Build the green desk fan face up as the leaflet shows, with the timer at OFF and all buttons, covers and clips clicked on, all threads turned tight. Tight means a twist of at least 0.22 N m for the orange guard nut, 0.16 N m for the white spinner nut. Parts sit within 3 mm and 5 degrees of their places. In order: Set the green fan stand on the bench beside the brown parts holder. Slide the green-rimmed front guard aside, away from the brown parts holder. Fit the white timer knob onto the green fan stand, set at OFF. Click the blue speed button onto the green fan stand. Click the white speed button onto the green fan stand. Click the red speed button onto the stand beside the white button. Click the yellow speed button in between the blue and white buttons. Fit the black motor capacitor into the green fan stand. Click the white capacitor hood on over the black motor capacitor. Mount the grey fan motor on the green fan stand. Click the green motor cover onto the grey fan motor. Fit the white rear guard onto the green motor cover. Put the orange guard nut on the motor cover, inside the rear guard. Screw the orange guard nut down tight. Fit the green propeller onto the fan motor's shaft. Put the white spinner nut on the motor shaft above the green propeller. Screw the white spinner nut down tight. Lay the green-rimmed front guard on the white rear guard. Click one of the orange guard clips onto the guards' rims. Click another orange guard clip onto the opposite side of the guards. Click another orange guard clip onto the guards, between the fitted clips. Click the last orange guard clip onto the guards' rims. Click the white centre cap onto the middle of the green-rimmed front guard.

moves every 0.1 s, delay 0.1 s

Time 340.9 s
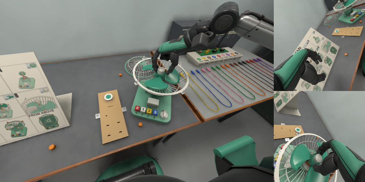C550 R529565332502600500413501550037t515521624i523573625m506574626r490540563l478540557e618530275 L388550255500600500472500404039t515480624i524426625m506426625r490460566l479461559e401518154

R500499501500445501500r500500502
R500499501500444501500t500505500i500496500m500494500l501500501
R500501501500444500500e470499538
R500501501500445500500i500495500m500494500
R500500501501445500500t500504500i500496500m500496500
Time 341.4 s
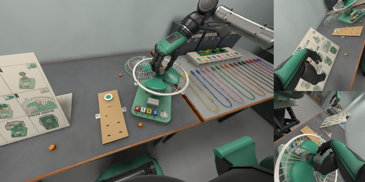C550 R529565333500600500411500455031t515524624i523570625m506569626r490540566l479539559e607530291 L388550255500600500472500404039t515480624i524426625m506426625r490460566l479461559e401518154

R500500501500457500500t500505499i500498500m500497499
R500500501500478499500t502522493i499491497m500489495r500500498l500500498
R500500500500506499500t504536484i498483494m499482491r500500497
R501499499500532499500t504537482i498482493m499481491r500500497l500500497e522496482
R501499498500549499500t503534485r500500497
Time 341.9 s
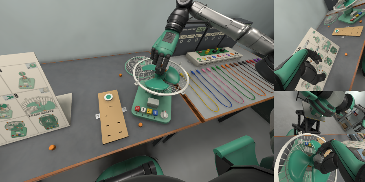C550 R529565333500600500441500419020t516530623i524565625m505566625r490540564l479539557e600530298 L388550255500600500472500404039t515480624i524426625m506426625r490460566l479461559e401518153

R501499498500555500500t502526490i498486496m500484494r500500497l501501498
R500499499501555500500i498487496m501485494r500500497l501501498
R500499499501555500500t502524491i498489497m501487495r500500497l500501498
R500499499500556500500t502519494i499492497m500489496l500500498
R500499499500556501500t501513496i499494498m499492497r500501497l500500498
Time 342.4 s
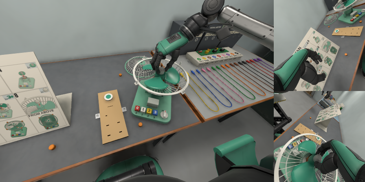C550 R529565333501600500400501492020t515530623i524564625m507566625r490540560l479540554e613530283 L388550255500600500472500404039t515480624i524426625m506426625r490460566l479461559e401518153

R499499500501555501500t502509498i499496499m500493498l500501498
R499499500501555500500t502508498i499497499m500494498
R499499499500555500500t502510498i499496499m500493498r499501499l500501499
R499500500500555500500t502515496i499494499m500491497
R499500500501555500500t502520494i499491498m499488496r499501499e482494530
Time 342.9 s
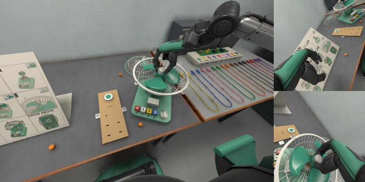C550 R528565332500600499438501579022t515529624i524565625m506566625r490542557l478542552e618530275 L388550255500600500472500404039t515480624i524426625m506426625r490460566l479461559e401518154

R499499501501555500500r500501499
R499499501500555500500t502517495i499493498m499489497
R499499501500556499500t502514496i499495498m500492497
R499499500500544499500t501507498i499497499m500496498
R499499499500523499500t500501500i500499500m500500499
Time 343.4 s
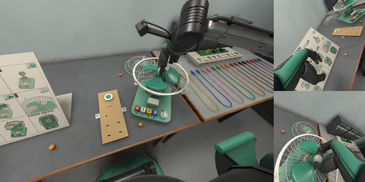C550 R528565333499600500531500595021t515529624i524564625m506566625r490543556l478542551e604528294 L388550255500600500472500404039t515480624i524426625m506426625r490460566l479461559e401518153

R500499499t500499500i500501500m500501500
Rt500499500i500501500m500501500e498496501
Rt500498500i500502500m500502500
Rt500498500i500502500m500502500
Rt500497500i500504500m500503500
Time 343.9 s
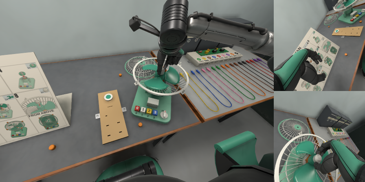C550 R528565333500600500550500587026t515527624i524567625m506568625r490543556l478542551e599527299 L388550255500600500472500404039t515480624i524426625m506426625r490460566l479461559e401518153

Ri500503500
R501500500500488500500t500496500i500504500m500503500r500498502l500499502
R501500500500468500500t500496500r500499504l501498503
R501500499500452500500r500499503l501498505
R502499498500446500500r500499506l500499504
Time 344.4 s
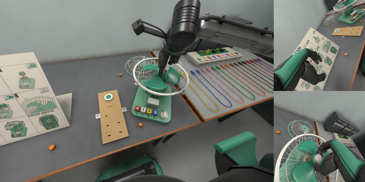C550 R528565333500600499523500597036t515522624i524572625m506573625r490541559l479540554e604527294 L388550255500600500472500404039t515480624i524426625m506426625r490460566l479461559e401518153

R502499499500444500500
R501499500501444501500r500500504l500500502
R501499501501445501500r500500502
R502499501500445501500r500500502l500500502
R502500501500445501500
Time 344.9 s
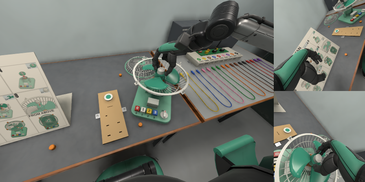C550 R529565332502600499425502566037t515521624i524573625m506573625r490540565l478539558e618530275 L388550255500600500472500404039t515480624i524426625m506426625r490460566l479461559e401518154

R501499501500445502500l501500501
R500499501500445501500e488500523
R500499501500445501500
R500499501500445500500t500505500i500496500m500495500
R500500501500444500500e470498538
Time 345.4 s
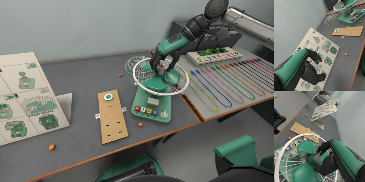C550 R529565333500600500401500483037t515521624i524573625m506573625r490540566l479539559e613530283 L388550255500600500472500404039t515480624i524426625m506426625r490460566l479461559e401518153

R500501501500444500500i500496500m501495500
R500500501500445500500t500504500i499496500m501496500
R499500501500457499500t501504499i499498500m500497499
R500500501500478499500t502521493i498491497m499489495r500500498l500500499
R501500500500506499500t504536484i498483494m499482491r500500497l500500497
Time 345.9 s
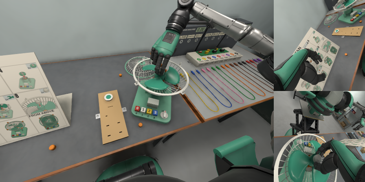C550 R529565333500600500450500414024t516528624i523567625m506567625r490540566l479539559e597531300 L388550255500600500472500404039t515480624i524426625m506426625r490460566l479461559e401518153

R501499499500533500500t504536483i498482493m499481491r500500497e523497481
R501499498500549500500t503534485i498482494m499481492r500500497l501500498
R501499498500554500500t503532486i498484494m499482492r500500497l501501498
R500499499500555500500i498484495m500482493r500500497l501501498
R500499499501556500500t503529488i498486496m501484494r500500497l500500498
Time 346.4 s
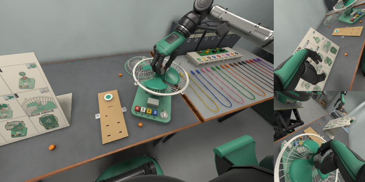C550 R529565333501600499404501472020t515530623i524564624m505566624r490540561l479540555e610530287 L388550255500600500472500404039t515480624i524426625m506426625r490460566l479461559e401518154

R500499499501556500500t503525490i498488496m501486495r500500497l500500498
R500499499500556501500t502520493i498491497m500489496l500500498
R499499499500556501500t501515496i499493498m499491497r500501498l500501498
R499499499501555500500t501511497i499495499m500493498
R499499499501555500500t501509498i499496499m500494498l500501499
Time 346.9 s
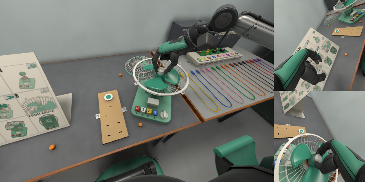C550 R528565333501600499424501565021t514529624i524565625m506566625r490541557l479541552e618530274 L388550255500600500472500404039t515480624i524426625m506426625r490460566l479461559e401518154

R499499500500556500500t501508498i499497499m500495498r499501499
R499500500500556500500t501510498i499495499m500493498e484495530
R499500501501555500500t502517495i499493498m500490497r500501499
R499499500501555499500t503522492i499490497m499488495r500502499
R498499500500556499500t502521493m499488495e458492548
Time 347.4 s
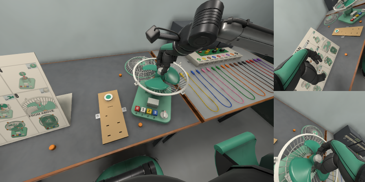C550 R528565333499600500502500600021t514529624i523565625m507566625r490542556l478542551e612529284 L388550255500600500472500404039t515480624i524426625m506426625r490460566l479461559e401518154

R499499501500544499500t501510497i499495499m500494498r499500500
R499498500500523499500t500499500i499500500m501500500r500499500
R500499499500496499500t500499500i500501500m501501500
R501499499500468500500t500498500i500502500m500502500
R502499498500451500500t500498500i500502500m500502500
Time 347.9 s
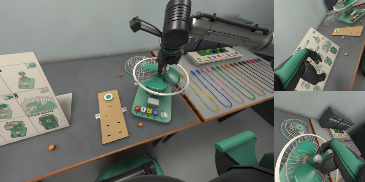C550 R528565333500600500540500592024t515528624i523566625m507568625r490542556l478542551e600526297 L388550255500600500472500404039t515480624i524426625m506426625r490460566l479461559e401518153

R502500498500445500500t500497500i500503500m500502500
R501500499501445500500t500494500i500506500m500505500r500500503l500500502
R501500500501445501500i500506500m500504500r500499504l500499503
R501499500500444501500i500504500r500497505l501497504
R502499501500444501500i500501500r500499506l501498505
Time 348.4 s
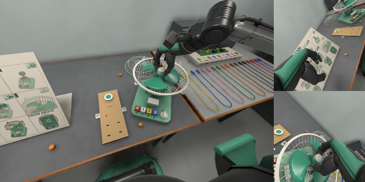C550 R528565332501600499447501585037t514521624i524574625m507573625r490541559l478541554e616530278 L388550255500600500472500404039t515480624i524426625m506426625r490460566l479461559e401518154

R501499501500445501500i500499500l500500503
R501499502500445501500r500501503l500500503
R500499501500445501500r500500502e487498524
R500500501500445501500
R500499501500445501500t501504501i500496501m500495500l500500501
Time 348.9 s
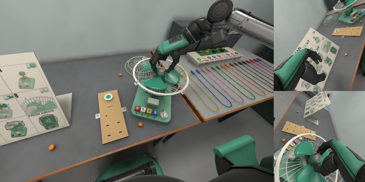C550 R529565333501600500400501493038t514521624i524573625m507574625r490540566l479539559e613530283 L388550255500600500472500404039t515480624i524426625m506426625r490460566l479461559e401518153

R500500501500444501500
R500500501500444500500t501504500i500495500m500495500e466500538
R500501501500445499500t500505500i500495500m500496500
R500500501500457499500t501514497i499492498m499493498r500500499l501500499
R500500501500478500500t503532488i498483494m499485493r500500497l501500498
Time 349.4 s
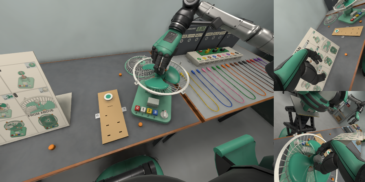C550 R529564333500600500442500419025t515527624i524567626m507568626r490540566l478539559e600530297 L388549254500600500472500404039t515480624i524426625m506426625r490460566l479461559e401517153

R501500500500506500500t504536483i498481493m499482491l501500497e504497496
R501499499500533499500t502527489i498487495m500486494r500500497
R501499498501549499500t501520493i498491497m500489496r500500497l501500497
R501499498501554500500t500517494i498492498m499491497r500500497
R500499499500555500500t500513496i499494499m499493498r500500497l500500498
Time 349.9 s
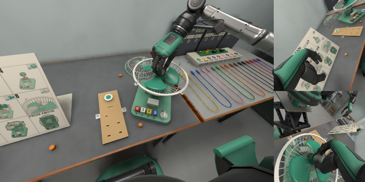C550 R529566333501600500416501446020t516530624i523564625m507567625r490540561l479539555e604531295 L388550255500600500472500404039t515480624i524426625m506426625r490460566l479461559e401518154

R500499500500556500500t500509497i500496499m500495498r500500497l500500498
R500499500500556501500t500506498i500497499m500496498l500500498
R500499499501556501500t500505499i500498499m500497499r500501498l500501498
R499499499501555500500t500508498i499496499m500494498
R499499499500555500500t501517495i499492498m500490497r499502499
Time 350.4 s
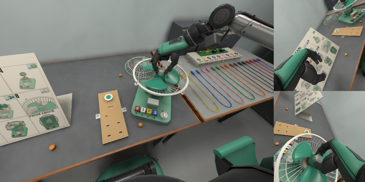C550 R529566333501600500413501549022t515529624i524565625m506568625r491541557l479540552e618530275 L388550255500600500472500404039t515480624i524426625m506426625r490460566l479461559e401518154

R499499500500555500500t503525490i498488496m499486494l500501500
R499499500501555500500t503524491m499486495l500501499
R498499500501555500500i498488497m499485495r500501499e484495530
R498499500500556500500m500485495l500501499
R499499501500556500500t503521493i499489497m500487495r500501499
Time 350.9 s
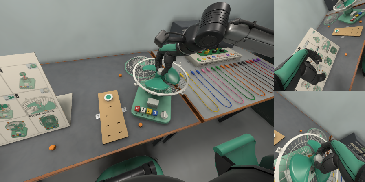C550 R528565333500600500492500600020t515530624i524563625m506567625r490542556l478541551e612529285 L388550255500600500472500404039t515480624i524426625m506426625r490460566l479461559e401518154

R499499501500555500500t502516495i499492498m500491497
R499499500500543499500t501508498i499496499m500495499e465492535
R499499499499523499500t500501500i499500500m499500500
Rt500499500i500501500m500501500
Ri500502500m500501500
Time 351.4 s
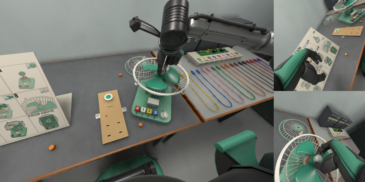C550 R528565333499600500550500587023t515528624i524565625m506568626r490543556l478542551e600526298 L388550255500600500472500404039t515480624i524426625m506426625r490460566l479461559e401518153

Rt500499499m500502499
Rt500498500i500502500
Rt500494500i500505500m500504500r500500503l500500502
Ri500506499m500503500r500499504l501498505
R501499500500494500500r500499503l500499503
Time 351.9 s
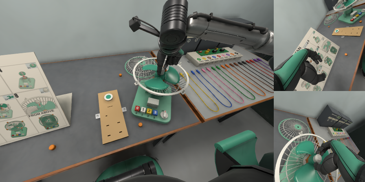C550 R528565333500600500550500587031t515524624i524570625m506572625r490543558l478542552e599526298 L388550255500600500472500404039t515480624i524426625m506426625r490460566l479461559e401518153

R501500499500476500500t500497500i500503500m501501500r500498504l501498505
R501500499500459500500r500499503
R502500499500451500500l501499504
R502500499501450500500r500500502l500500502
R501500499501449500500r500500502
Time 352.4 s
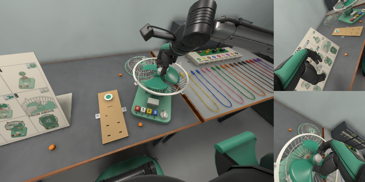C550 R528565333501600499495501600038t514520624i524574625m507573625r490541563l479539558e609528288 L388550255500600500472500404039t515480624i524426625m506426625r490460566l479461559e401518154

R501500500500449501500r500500502l500500501
R501499501500449501500r500500502
R501499501500449501500
R501499501500449501500
R501499501500450501500t501503500i500497500m500497500
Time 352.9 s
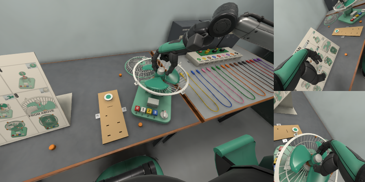C550 R528565333501600500418501557038t514520624i524574625m507573625r490541566l478539560e618530275 L388550255500600500472500404039t515480624i524426625m506426625r490460566l479461559e401518154

R501499501500450501500t501504500i500496500m500495500
R501500501500449501500i500496500e485499526
R500500501500449501500t500503500i500496500m500495500
R500500501500455500500t500503500i500496500m500501500
R500500500500474500500i500496500
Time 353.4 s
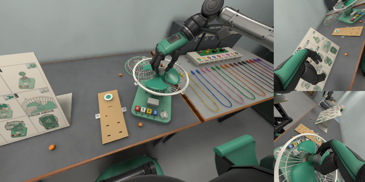C550 R529565333500600500406500465028t515525624i524567625m507568625r490541566l478539560e609530288 L388550255500600500472500404039t515480624i524426625m506426625r490460566l479461559e401518153

R500500500500498500500t500503500
R501500499500525500500t500507499i499497499m500494499l500500499
R501500498500545499500t502525491i498488496m499485495r500500498l500500498
R500499498500554500500t505541479i497479492m499477490r500500497l501500497
R499499499501549501500t504530487i498485495m499484493r500500498l501500499
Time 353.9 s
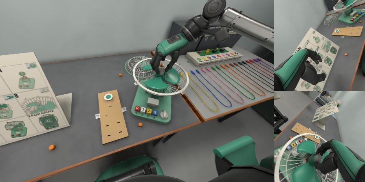C550 R529566333501600499400501509019t515531623i524564625m507567625r490541564l478539558e615530280 L388550255500600500472500404039t515480624i524426625m506426625r490460566l479461559e401518154

R499498500501529501500t501505499i499497500m500497499r500500501l500500501
R500498500500511500500t500497501i500502501m500501501r500500502
Rt500496500i500503500m500502500r500500502
Rt501497500i500503500m500502500l500500501
Rt500497500i500503500m500502500
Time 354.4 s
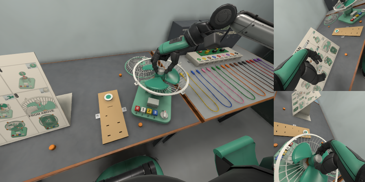C550 R529565333500600500406500535026t515527624i524567625m507570625r490540565l478539559e617530276 L388550255500600500472500404039t515480624i524426625m506426625r490460566l479461559e401518153

Rt500498500m500502500
Rt500503501i500496500m500496500
Rt500503501m499495500
Rt500504501i499495500m499495500
R500500500500501500500t500502499i499498499m500498499
Rt502521493i498490497m500490496r500500499l501500499
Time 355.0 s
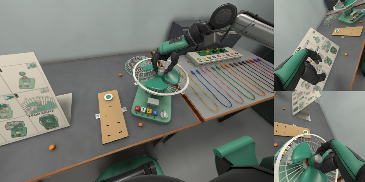C550 R529565333500600500406500535024t515528625i524565626m506568626r490541566l478539559e617530276 L388550255500600500472500404039t515480624i524426625m506426625r490460566l479461559e401518153

R501500500t505538482i497481493m499482491r500500497l501500497
R501499500501504500500t507545475i497476491m499477489
R500499500500515500500m499477489r500500497l501500497
R500499500500524500500m499476489r500500497
R500499499500529500500i494479491l501501498
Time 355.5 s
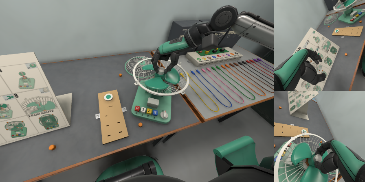C550 R528565333500600500412500548018t513531623i527562625m507567625r490540562l479539556e618530274 L388550255500600500472500404039t515480624i524426625m506426625r490460566l479461559e401518153

R500499499500530499500t509539480i494482493m497477490r500500497l500500498
R500499500500530499500t510533485i495486494m494479491l500500498
R500499500500529500500t513532486i496487495m495480492r500501497l500500498
R500499500500529500500t514533485i495486495m498479491l500501498
R500499500499530500500t515532486i495487495m499480491e492496517
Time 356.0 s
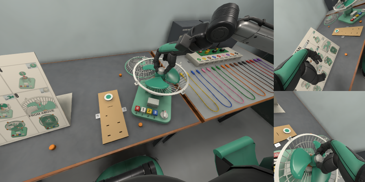C550 R528565333500600500443499582018t508532623i526561625m506568625r490541558l479539553e618530275 L388550255500600500472500404039t515480624i524426625m506426625r490460566l479461559e401518154

R500499501499531500500t516531486r499501499l500501499
R500499501500527499500t511521493i497491497m499486495
R501499501500517499500t505505499i500499499m500496499r500499500
Rt504499501i501502501m501500500r501499501l500499501
Rt505499501i501504501m500501500
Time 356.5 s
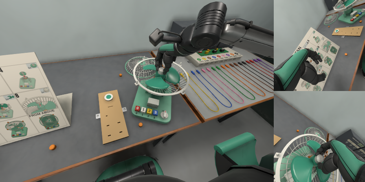C550 R528565333500600500484500599019t505531623i525560624m507570626r490541557l478541551e613529283 L388550255500600500472500404039t515480624i524426625m506426625r490460566l479461559e402518154

Rt502499500i500504501m500501500
Rt501499500i500503500m500502500
Rt502492500i499507500m500506500r500500502l501500502
R500500499t505491500i499509499m500505499l501499502
Rt506493501i498507500m499501500r499501504l500499505
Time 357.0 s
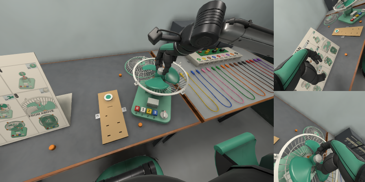C550 R528565333500600500486500599028t509526624i526567625m507573626r491541558l479540553e613529283 L388550255500600500472500404039t515480624i524426625m506426625r490460566l479461559e401518153

Rt505501501i498500501m499498500r499500507l500500506
Rt502509501i499491501m500492500
R499500499500501500500t501512500i500488500m500488500r500499503
Rt501509499i500496499m500495499
Rt502521492i498491496m499491495r500500497l500500498
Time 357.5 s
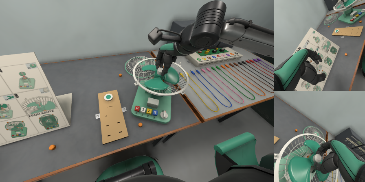C550 R528565333500600500486500599025t515528625i524567626m507568626r490540566l479539560e613529283 L388550255500600500472500404039t515480624i524426625m506426625r490460566l479461559e401518153

R500500499500501500500t504535484i497484493m499484492
R500499500t504532485i498483494r500500497l501500497
R500498500500508500500t504533485i498481494m500482493r500500497
R500498500500517500500m500481493l501501498
R499498500500524500500m499481492r500500497l501500498
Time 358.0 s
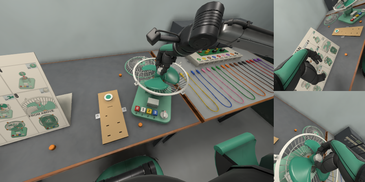C550 R528565332500600500494500600020t515532624i525565625m507568625r490540562l479539556e611529286 L388550255500600500472500404039t515480624i524426625m506426625r490460566l479461559e401518153

R499498500500525500500t506535483i496482493m498480491l500500498e481495522
R500498500500518500500t509539479i496480492m498477489r500501497l500500498
R500498500500509500500t512542477i495479491m500476489l500500498
Rt514541477i495479491r500501498l500501498
Rr500501498l500501498
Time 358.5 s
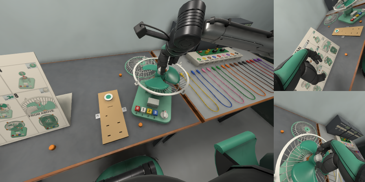C550 R528565333500600501524499597017t509533623i525563625m505567625r490541558l479540553e606527292 L388550255500600500472500404039t515480624i524426625m506426625r490460566l479461559e401518153

hold
Rt514539478r499501499l500501499
Rt514538480i495480492m499477489r499501499
R499497499t515536481m499478490
hold
Rt515535483i494481493m500480491r500501500
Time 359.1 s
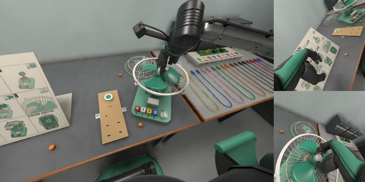C550 R527565332500600501524499597017t510533623i527563625m505567625r490542556l478542551e605527293 L388550255500600500472500404039t515480624i524426625m506426625r490460566l479461559e401518153

Rt515534483i494482493
Rm501481491
R500497500499503500500t515533484
R500497499499510500500
R500497499500517500500
R500497500500520500500t517533484m499480491
R500497500500518500500t513523492i496488496m499486495
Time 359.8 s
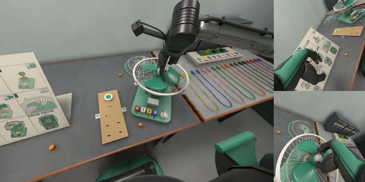C550 R527565332500600501537500593018t508533623i526563625m507568625r490543556l478542551e601527296 L388550255500600500472500404039t515480624i524426625m506426625r490460566l479461559e401518153

R501497499499512500500t505505499i499498499m500496499
Rt503499500i500502500m501500500
R501498499t503499500i500504500m500501500
Rt503499500i500503500m500501500
Rt502499500i500502500m500502500
